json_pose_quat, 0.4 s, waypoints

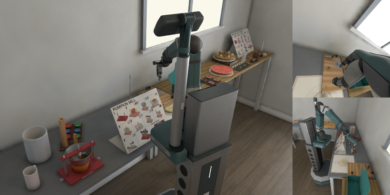R 528 -123 255, 5 6 -100, 93 -38 3, 24, tips 15 20 124, 15 74 125, 6 44 74. Base. Camera -878 866 1039, 74 -47 -48, -53 -85 2
{"arm": {"position": [0.528, -0.123, 0.255], "rotation": [0.008, -0.829, -0.558, -0.038], "gripper": 0.024, "thumb": [0.015, 0.020, 0.124], "index": [0.015, 0.074, 0.125], "middle": [0.006, 0.044, 0.074]}, "base": [0.000, 0.000, 0.000]}

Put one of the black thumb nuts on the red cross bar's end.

{"arm": {"position": [0.572, -0.261, 0.199], "rotation": [-0.001, -0.866, -0.500, -0.009], "middle": [0.006, 0.043, 0.074]}}
